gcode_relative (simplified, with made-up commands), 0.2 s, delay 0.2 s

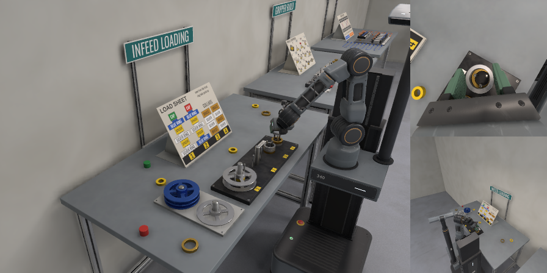R 126 -301 104, -56 -45 -69, -64 77 1, 53. Base. Camera 1470 205 824, -72 -50 -48, -57 82 -1

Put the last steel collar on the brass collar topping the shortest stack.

G91 G1 X-0.6 Y-0.2 Z-17.6 A0.0 B0.0 C0.0 S41.9
